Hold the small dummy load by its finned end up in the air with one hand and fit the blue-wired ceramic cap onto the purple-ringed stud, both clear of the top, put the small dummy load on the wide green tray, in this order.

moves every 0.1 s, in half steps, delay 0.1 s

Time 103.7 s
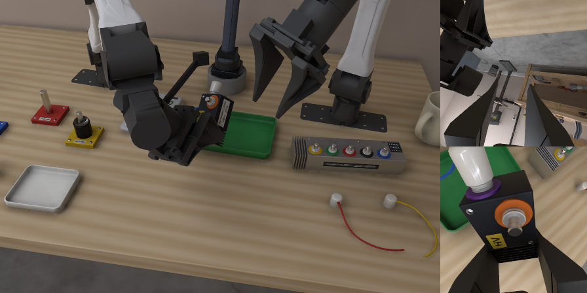C542 R500626396552585513579458456050 L516591369444573462570517431042

R533486543463432505500
R533484543461432506500
R531480541460432505500
R533480540458432503500
R534480542458432503500
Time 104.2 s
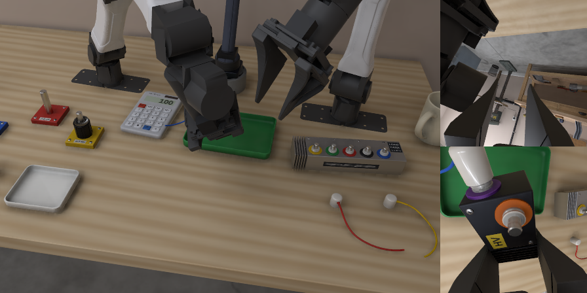C542 R506628405537593509590462520050 L517591368444573462570517430042

R534480542460432505500
R533482543458432506500
R531484541458434506500
R530488540458436506500
R528498534465444505500
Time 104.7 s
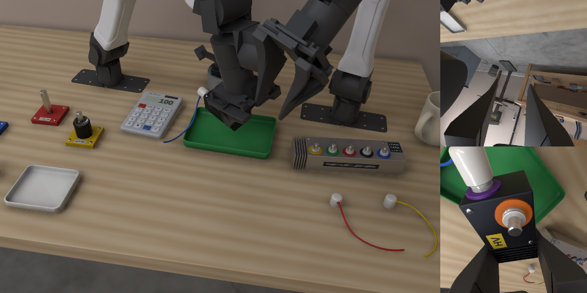C542 R513628414527596495565485575050 L517591368444573462570517430042

R523510528471456503500
R515514521480470501500
R509510514487484497500
R507498505
hold
